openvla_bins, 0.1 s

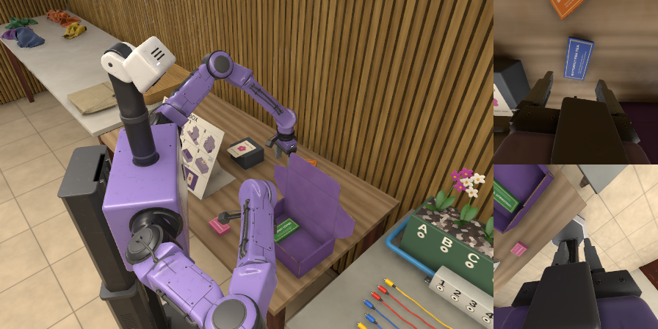R 33 237 992, 3 78 63, 14 62 -77, 32. L 158 -13 1516, 3 78 63, 48 54 -69, 84. Base. Camera 1043, -3 -78 -63

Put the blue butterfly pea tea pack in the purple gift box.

128 128 128 128 128 128 86 132 138 138 128 128 128 227 128 128 128
